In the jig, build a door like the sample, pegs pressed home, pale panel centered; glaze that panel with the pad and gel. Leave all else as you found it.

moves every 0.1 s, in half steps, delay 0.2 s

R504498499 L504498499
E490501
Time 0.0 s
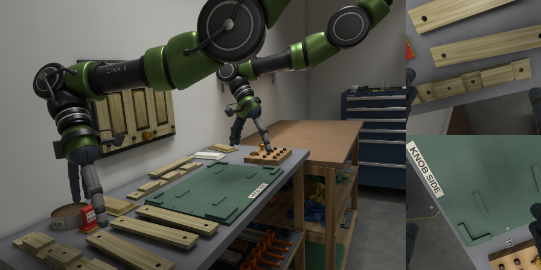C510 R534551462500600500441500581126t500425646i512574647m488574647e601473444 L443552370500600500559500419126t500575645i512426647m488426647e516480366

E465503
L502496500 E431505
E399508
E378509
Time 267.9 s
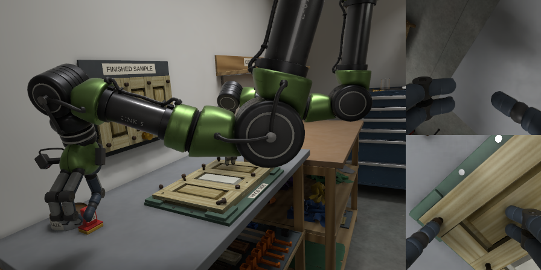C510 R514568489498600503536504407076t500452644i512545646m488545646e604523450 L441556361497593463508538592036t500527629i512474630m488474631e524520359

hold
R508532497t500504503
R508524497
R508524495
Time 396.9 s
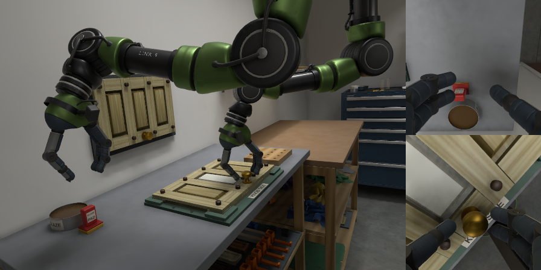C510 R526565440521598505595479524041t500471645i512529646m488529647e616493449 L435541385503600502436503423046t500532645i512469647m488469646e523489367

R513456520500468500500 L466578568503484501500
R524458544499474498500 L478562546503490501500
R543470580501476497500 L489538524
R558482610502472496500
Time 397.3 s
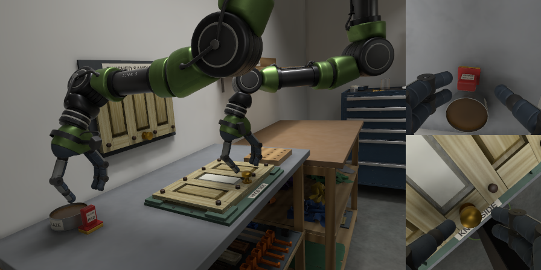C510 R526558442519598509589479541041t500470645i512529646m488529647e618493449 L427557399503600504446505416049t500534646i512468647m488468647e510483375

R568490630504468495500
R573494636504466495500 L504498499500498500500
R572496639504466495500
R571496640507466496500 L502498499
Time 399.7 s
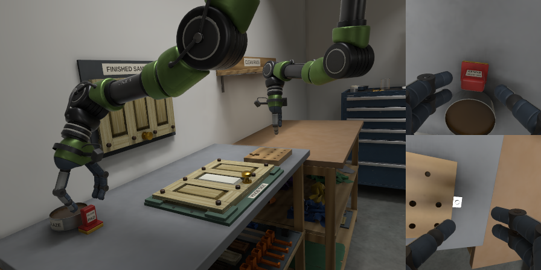C510 R574553537511594533530465589041t500470645i512529646m488529647e606493454 L425563403503600505446506416049t500534646i512468647m488468647e505480378

L503538498
L503524498
hold
hold
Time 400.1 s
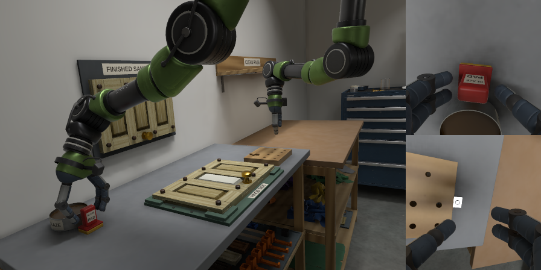C510 R574553537511594533530465589041t500470645i512529646m488529647e607493454 L424571403503600505446506416049t500534646i512468647m488468647e502478380

hold
Lt500495500i500504500m500504500
Li500505500m500505500
Lt500495500i500505500m500505500
Lt500494500i500505500m500505500
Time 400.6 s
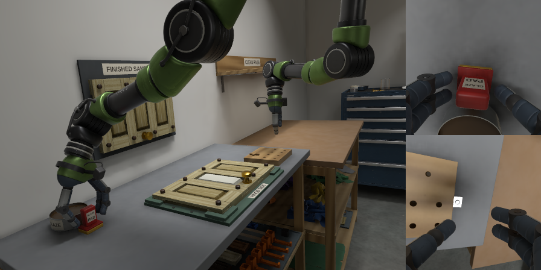C510 R574553537511594533530465589041t500470645i512529646m488529647e607493454 L425572403503600505446506416045t500532646i512469647m488469647e502478380

Lt500494500i500505500m500505500
Lt500494500i500505500m500505500
Lt500494500i500505500m500505500
Lt500494500i500505500m500505500
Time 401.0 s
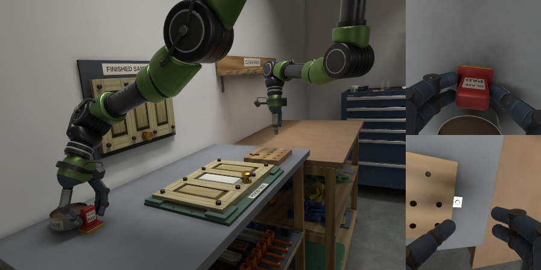C510 R574553537511594533530465589041t500470645i512529646m488529647e607493454 L425572403503600505446506416034t500526646i512474647m488474647e502478380

Lt500499500i500501500m500505500
Lt500494498i500505499m500504499
Lt500484493i500513496m500511496
Lt500474488i500520493m500518493
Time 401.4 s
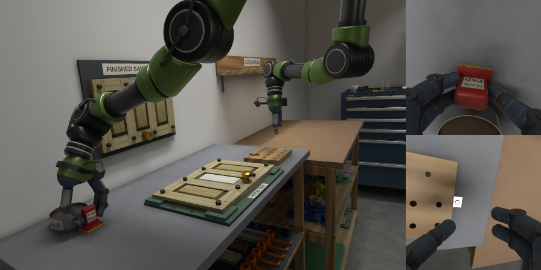C510 R574553537511594533530465589041t500470645i512529646m488529647e607493454 L425572403503600505446506416028t500523646i512476647m488478647e502478380

L501496497t500475488i500523491
L501478497t500477489i500527489m500510496
L500456500501504502500t500479491i500531488m500503500
L493424504501516502500t500480491
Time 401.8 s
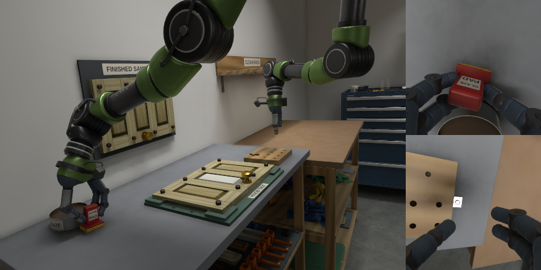C510 R574553537511594533530465589041t500470645i512529646m488529647e607493454 L424572403503600505446506416016t500516643i512474647m488490643e502478380

L484408508500532500500
L468424516500556500500
L456456524500576500500
L448486527500588500500
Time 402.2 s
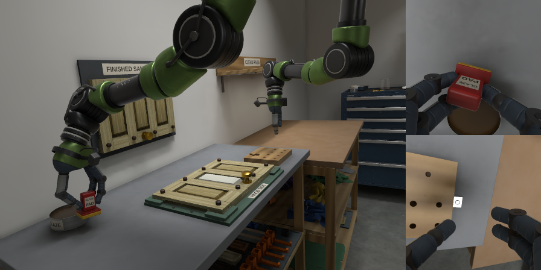C510 R574553537511594533530465589041t500470645i512529646m488529647e607493454 L423561404503600505439506421016t500515643i512474647m488490643e507481377

L445496529500592500500
L447500528500592500500i500532487m500502499
L450504526501586502500
L463516520501568502500
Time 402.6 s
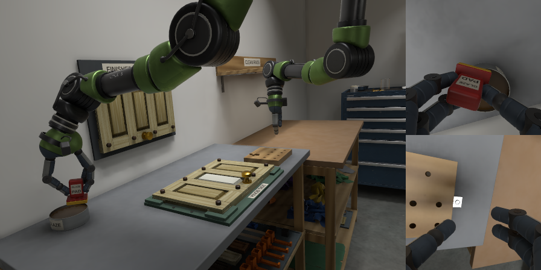C510 R574553537511594533530465589041t500470645i512529646m488529647e607493454 L415556408506600502409506458016t500515643i512474647m488490643e504479378

L474526512501546502500
L489524505501526502500
hold
L502502499
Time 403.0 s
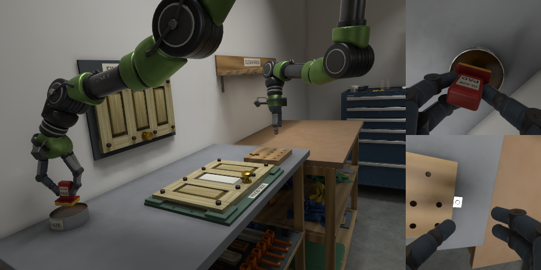C510 R574553537511594533530465589041t500470645i512529646m488529647e607493454 L407559412506600500400506501016t500515643i512474647m488490643e497475379

hold
Li500532486m500501500
hold
hold
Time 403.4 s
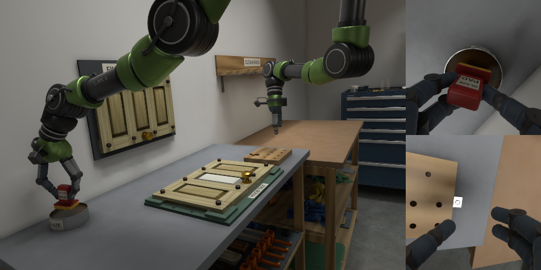C510 R574553537511594533530465589041t500470645i512529646m488529647e607493454 L406560413505600500400505506016t500515643i512474647m488490643e496474379

L499512503499500506500
L497524507497500509500
L497530507
L499524503
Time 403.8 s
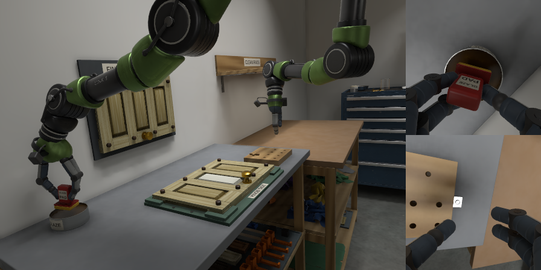C510 R574553537511594533530465589041t500470645i512529646m488529647e607493454 L406561413505600500400505506016t500515643i512474647m488490643e496474379

L502514499
L503508498t500481492i500533486m500500501
hold
hold
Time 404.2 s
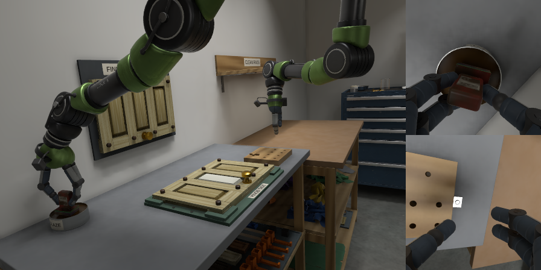C510 R574553537511594533530465589041t500470645i512529646m488529647e607493454 L405565414501600498400502506016t500515643i512474647m488490643e493471381

hold
L505484497t500479491m500498501
L511462498501498502500
L538444514501486502500
